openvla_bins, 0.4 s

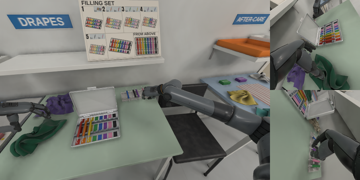R 82 54 694, -10 38 92, -98 -20 -2, 5, tips 17 32 124, 25 61 125, 6 44 75, -13 40 66. L -484 153 472, 1 79 61, -73 43 -54, 94, tips 17 9 123, 29 -102 125, 6 -102 125, -18 -102 121. Base. Head -8 38. Camera 1322, 0 -79 -62

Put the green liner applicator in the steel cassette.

146 92 185 129 130 128 12 128 128 128 128 128 128 128 128 128 128 128 128 128 128 128 128 128 128 250 128 128 128 128 128 128 128 128 128 128 128 128 128 128 128 128 128
